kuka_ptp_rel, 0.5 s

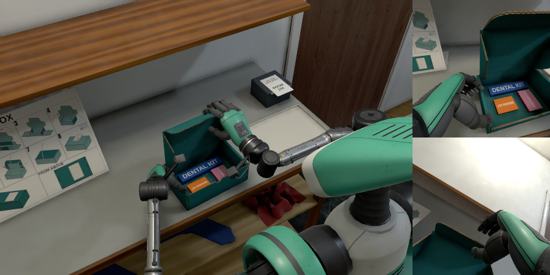R joints 84 25 -89 113 -26 -79 95, 576 63 267, 89 19 -42, 43 2 90, 39, tips 15 19 124, 21 72 126, 4 74 125, -12 74 120, -27 74 109. L joints 29 47 -16 110 58 -63 47, 555 193 89, 4 -59 -81, -99 -13 4, 58, tips 16 -10 124, 21 -83 125, 4 -83 125, -13 -84 122, -27 -85 109. Torso joints 212. Base. Camera -223 529 1110, 62 -35 -70, -50 -87 -1

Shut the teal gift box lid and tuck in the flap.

R: PTP_REL {A1 7.71, A2 -8.27, A3 10.77, A4 -19.36, A5 35.72, A6 3.98, A7 -18.00}
R: GRIP(37.7)
R: SET_middle({middle_x -0.5, middle_y -0.9, middle_z 0.5})
R: SET_ring({ring_x 0.1, ring_y -1.0, ring_z 0.7})
L: PTP_REL {A1 -0.01, A2 0.03, A3 0.04, A4 0.08, A5 0.00, A6 -0.03, A7 0.04}
L: GRIP(62.6)
L: SET_thumb({thumb_x 1.2, thumb_y -0.5, thumb_z 0.1})
